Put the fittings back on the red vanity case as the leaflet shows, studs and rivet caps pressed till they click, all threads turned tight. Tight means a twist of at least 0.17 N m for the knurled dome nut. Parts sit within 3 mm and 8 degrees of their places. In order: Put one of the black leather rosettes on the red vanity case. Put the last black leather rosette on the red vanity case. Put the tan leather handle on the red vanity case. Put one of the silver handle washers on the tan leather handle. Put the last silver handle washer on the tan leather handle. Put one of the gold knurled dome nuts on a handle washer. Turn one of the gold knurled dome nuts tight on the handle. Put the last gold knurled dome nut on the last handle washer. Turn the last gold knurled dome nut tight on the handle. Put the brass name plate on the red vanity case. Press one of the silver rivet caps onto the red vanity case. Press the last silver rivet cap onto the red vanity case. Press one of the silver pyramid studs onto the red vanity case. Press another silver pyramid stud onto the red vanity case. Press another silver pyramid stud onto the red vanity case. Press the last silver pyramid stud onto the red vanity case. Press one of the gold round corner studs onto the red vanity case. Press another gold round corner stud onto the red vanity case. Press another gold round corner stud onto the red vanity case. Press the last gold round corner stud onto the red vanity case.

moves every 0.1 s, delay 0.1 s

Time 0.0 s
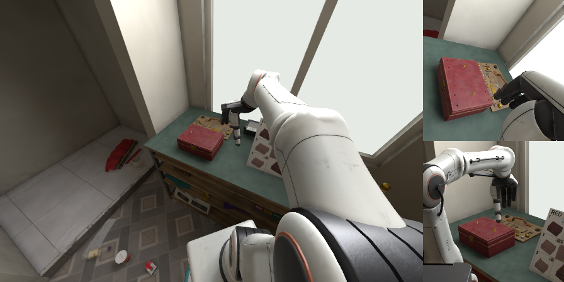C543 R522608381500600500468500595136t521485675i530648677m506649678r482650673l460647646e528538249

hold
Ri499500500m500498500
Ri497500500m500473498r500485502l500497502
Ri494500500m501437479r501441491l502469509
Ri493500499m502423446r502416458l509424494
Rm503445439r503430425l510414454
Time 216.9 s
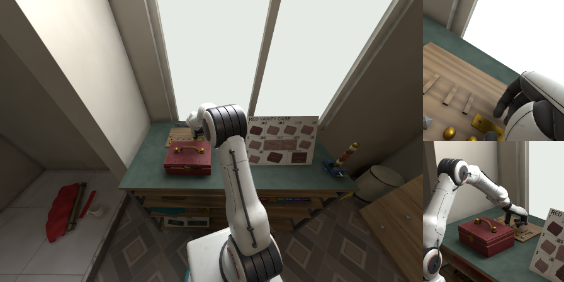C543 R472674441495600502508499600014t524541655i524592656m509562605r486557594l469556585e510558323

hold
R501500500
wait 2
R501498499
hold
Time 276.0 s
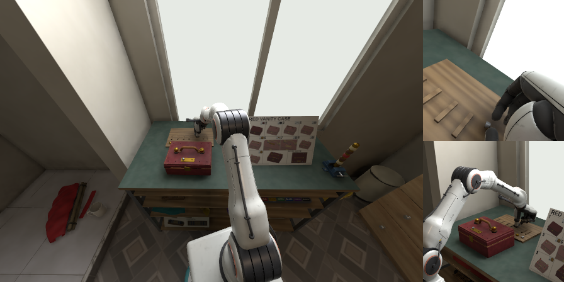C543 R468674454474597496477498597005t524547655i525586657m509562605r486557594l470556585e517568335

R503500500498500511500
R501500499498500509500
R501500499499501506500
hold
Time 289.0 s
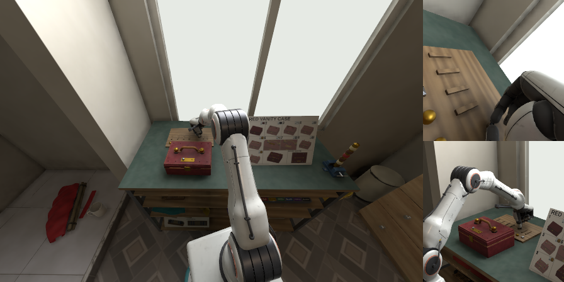C543 R470676455500599513445489583000t524552654i526579656m509562603r486557592l470555583e515567334

Ri500496499m500500495r500500496l501501496
Rm500500495r500500496l501501496
Rm500500496r500500496
Ri501496498m500500496r500501496l500501497
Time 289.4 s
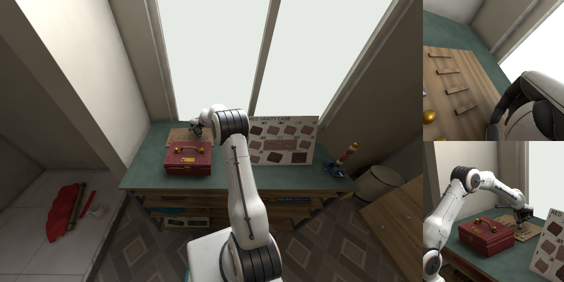C543 R470676455500599513445489583000t524552655i526579657m509561596r486557587l470556578e515567334

Rm500500496r500501496l500501497
Rm500500496r500501496l500501497
R500494500m500501496r499501497l500501497
R500486500
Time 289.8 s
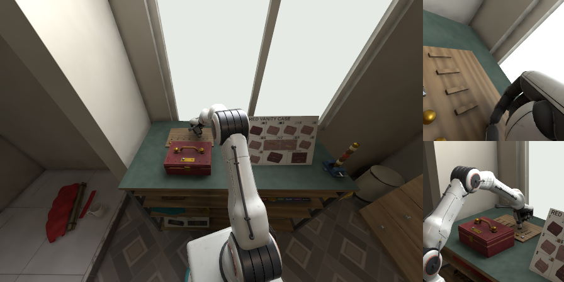C543 R470675455500599513445489583000t524552655i526579657m510561591r486558582l470558574e515567334

R501474494500498500500m500502498r499502498l500501498
R501465485500496500500
R502465473500494500500
R502472460500493500500m500501499r500502499l500501500
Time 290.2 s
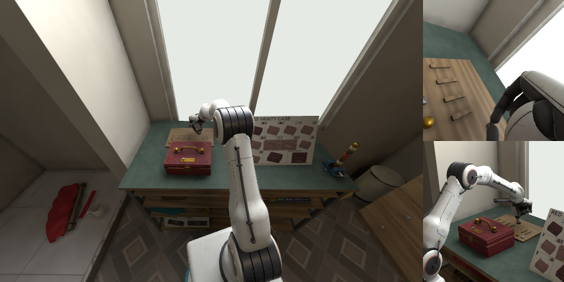C543 R470662449499599514441488580000t524552655i526579657m509563589r486559580l469559572e517559326

R502479451499492500500
R501482448498492500500
R502482448498492500500
R501483448498492500500
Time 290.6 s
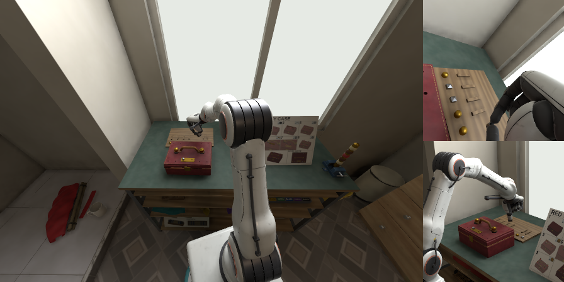C543 R471654428497599514432488573000t524552655i526579657m509564589r486561580l469560572e521546309

R501483449498492500500
R501483449498492500500
R502482449498491500500
R502482448498491500500
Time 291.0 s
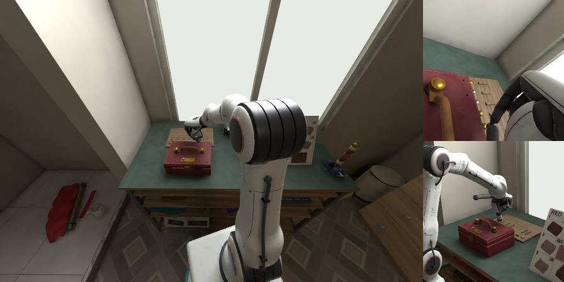C543 R472646407496599515424487564000t524553655i526579657m509564589r486561580l469560572e525539291

R502482449497492500500
R502482449497492500500
R502489451498492500500
R501500455498492500500
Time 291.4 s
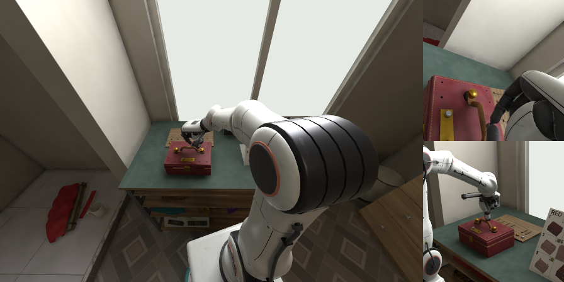C543 R473639385494599514417487555000t524553655i526579657m509564589r486561580l469560572e530536272

R501512467497493500500
R501523483497495500500
R501526495498496500500t502505497
R501522499
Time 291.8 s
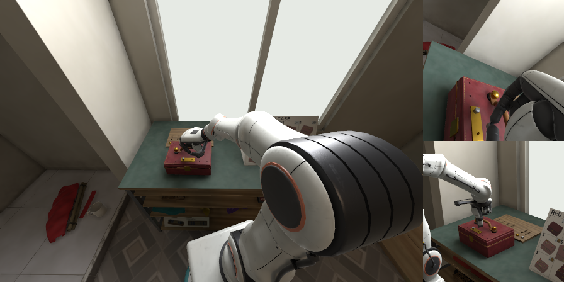C543 R473647376493599512413488548000t524552655i526579657m509564589r486561580l469560572e530536270

R501512499
hold
hold
hold
R500500500501500500500
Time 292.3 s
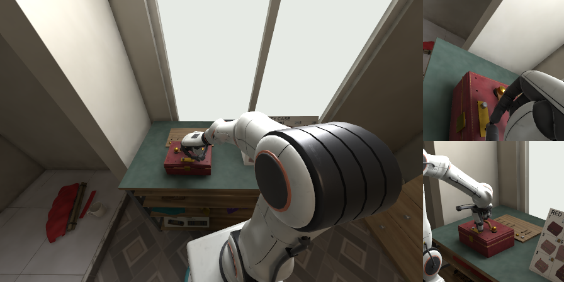C543 R473650376493599511413488548000t525552655i526579657m509564589r486561580l469560572e530536272

R500500500503500499500
R501502499503500499500
R501503499
R501504500
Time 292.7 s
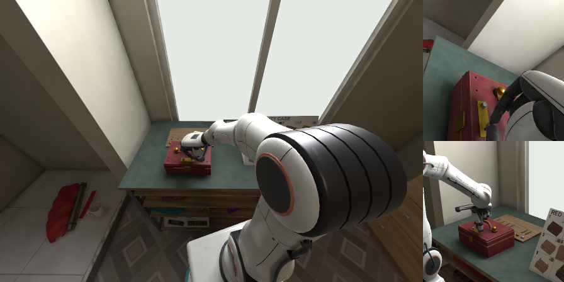C543 R473651376494599514413488547000t525552655i526579657m509564589r486561580l469560572e530536272

R500504500
R500505500
R501504500
R501503499
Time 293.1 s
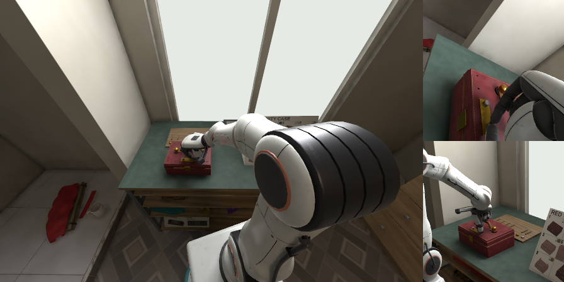C543 R473653376494599514413488547000t525552655i526579657m509564589r486561580l469560572e529536273

R500499499
hold
hold
R501500500
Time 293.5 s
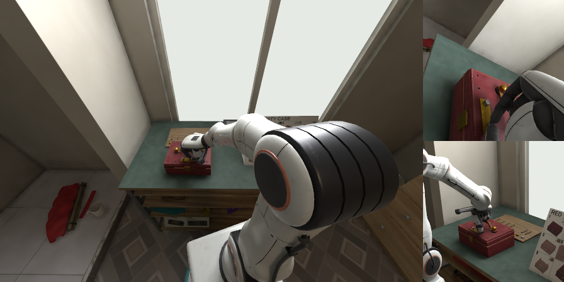C543 R473653376494599514413488547000t525552654i526579657m509564589r486561580l469560572e529536273

hold
hold
R500502499t501507498i500495498m500500501l501499500
R500503499t501510496i501491496m500499502r500500501l501499501
R501505499t502513494i502489494
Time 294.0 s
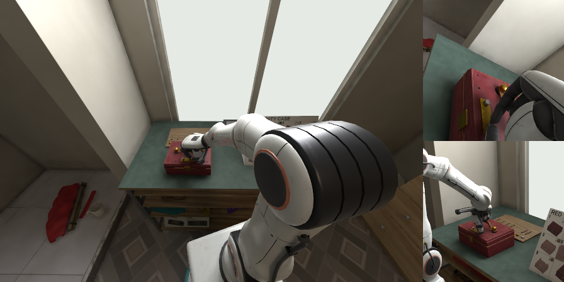C543 R473653376494599514413487547000t525553655i526579657m509564590r486561580l469559573e529536273

R501506500m499500500r499500500
R501507500500500500500m500501499l500500499
R500507500i502489495r500501499
hold
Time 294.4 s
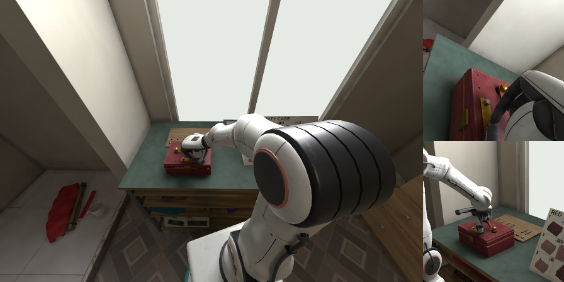C543 R473654377493599515413487548000t525552654i526579656m509564589r486561580l469559572e529536274

hold
R500503500t501506498i501494498
R500499500t500501500i500499500r500499500
Rt500499500i500501500
Rt500498500i500502500
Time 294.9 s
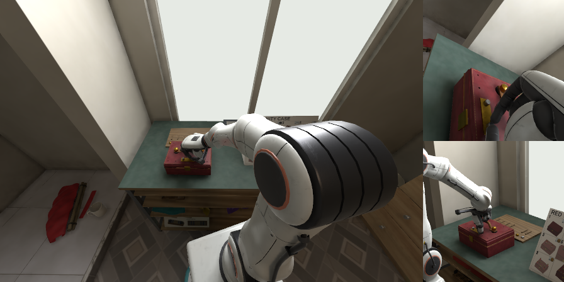C543 R473653376493599514413487547000t525552655i526579656m509564589r486561580l469559572e529536273

Rt500497500i500503500
R501499499t500496500i499505500m500499502r499500501l500500502
Rt500498500m500499507r500498506l501497504
Rm499499508r500498505l501497507
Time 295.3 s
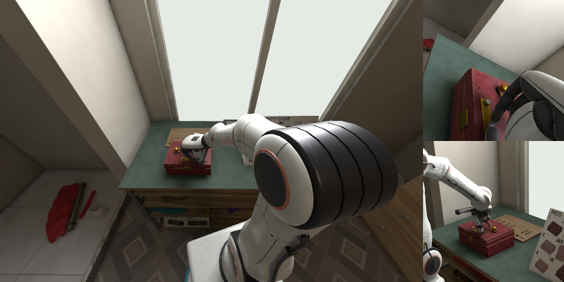C543 R473653376493599514413487547004t525548654i525584656m509563592r486560582l468558574e529536273

Ri500501500m499500509r500498509l501499504
R500498500m500500504l501500503
R500490500m500500503r500499507l501500502
R501481501500501500500m500500503r500500503l500500502
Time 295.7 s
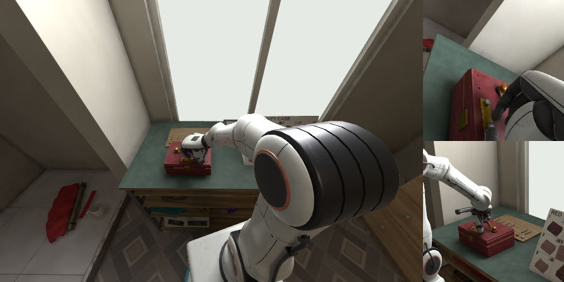C543 R473652376493599514413487548004t525548655i525585657m509563600r486557591l469556579e530536272

R501474509499507500500r500500503l500500502
R501473518497513500500m500500503l500500502
R502483530497516500500m500500503l501500502
R502496539497517500500l501500502
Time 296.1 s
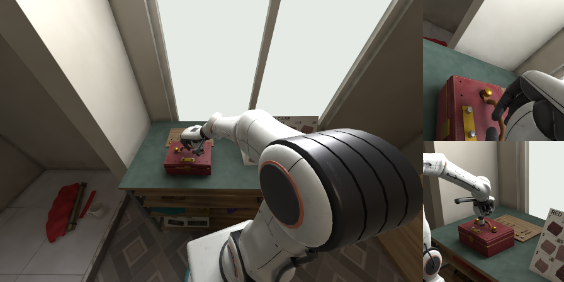C543 R473642384496599512422489562004t525548655i525585657m509562603r486558594l469556582e530536271

R502503543497517500500m500500502l501500502
R503503545497518499500
R503503545498518499500l500499501
R502503543499517500500
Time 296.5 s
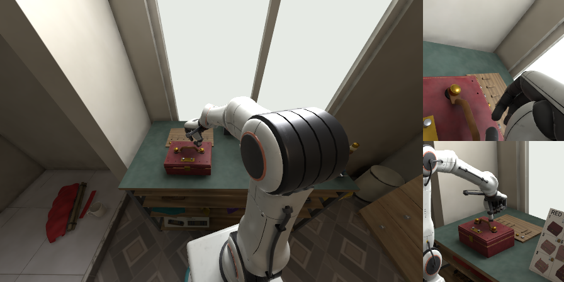C543 R474643403499600506441495581004t525548655i525585657m509562605r486557594l470556584e526538286

R502503543499518500500
R502504543498518500500
R502507542498517499500
R503512540498518499500
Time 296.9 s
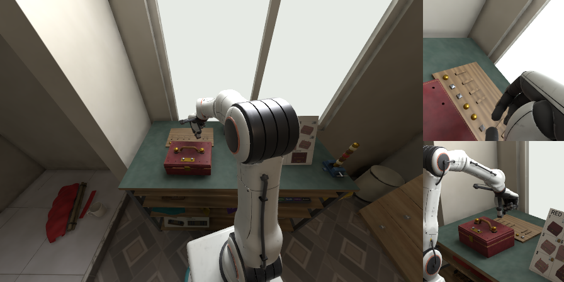C543 R475646422500600501464499593004t525548655i525585657m509562605r486557594l469555584e521542301

R503522533499518499500
R502532522499517499500
R501537511498517499500
R501539504498516499500
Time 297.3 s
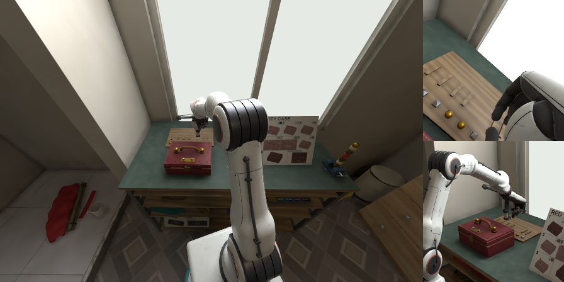C543 R475658432500600495491505599004t525548655i525585657m509562605r486557594l469555584e515550314

R501534500499513499500
R501528499500510499500
R500521499500505499500
R500516498
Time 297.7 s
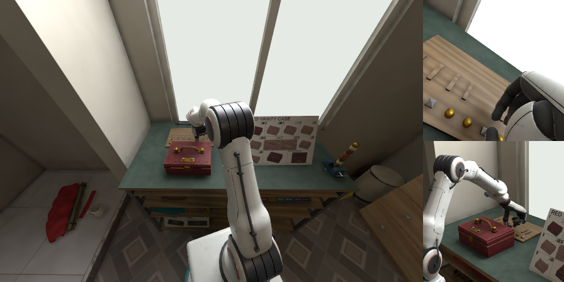C543 R475671433500600493506507600004t525548655i525585657m509562605r486557594l469555584e511554319

R501507499
hold
R501499499
hold
hold
